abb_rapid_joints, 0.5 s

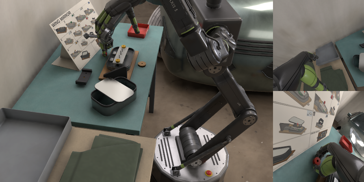R joints 92 31 -125 76 -105 86 -38, 532 -323 835, -1 -1 -100, -5 -100 1, 20, tips 15 29 124, 24 63 125, 6 64 125, -10 40 63, -21 39 56. L joints 126 54 -68 75 84 -110 19, 459 382 1353, 0 0 -100, -100 0 0, 96, tips 15 12 123, 21 -106 124, 4 -106 125, -13 -107 122, -28 -104 102. Torso joints 428. Base. Camera 480 1217 1791, -7 -77 -63, -100 9 1
T_ROB_R: MoveAbsJ [92.0,30.9,-125.0,76.1,-104.6,86.1,-37.6], vmax, fine, tool0;
T_ROB_R: g_MoveTo 19.8;
T_ROB_R: Set_thumb [15.4,28.8,123.6];
T_ROB_R: Set_index [23.7,63.3,125.2];
T_ROB_R: Set_middle [6.1,63.9,124.9];
T_ROB_R: Set_ring [-9.9,40.1,62.7];
T_ROB_R: Set_little [-20.8,39.2,56.4];
T_ROB_L: MoveAbsJ [126.2,54.5,-68.4,74.5,83.7,-110.0,18.9], vmax, fine, tool0;
T_ROB_L: g_MoveTo 96.0;
T_ROB_L: Set_thumb [15.1,12.0,123.1];
T_ROB_L: Set_index [21.1,-105.7,124.2];
T_ROB_L: Set_middle [4.0,-106.2,125.3];
T_ROB_L: Set_ring [-12.5,-106.9,121.5];
T_ROB_L: Set_little [-28.1,-104.4,102.2];
Set_torso [428.0];
Set_base [0.0,0.0,0.0];

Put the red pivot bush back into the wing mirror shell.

T_ROB_R: MoveAbsJ [93.2,31.4,-124.7,77.0,-104.3,87.0,-38.0], vmax, fine, tool0;
T_ROB_R: g_MoveTo 4.7;
T_ROB_R: Set_thumb [16.4,45.5,118.7];
T_ROB_R: Set_index [22.7,55.3,123.2];
T_ROB_R: Set_middle [6.1,54.9,121.9];
T_ROB_R: Set_ring [-9.8,41.0,57.3];
T_ROB_R: Set_little [-21.1,40.3,53.0];
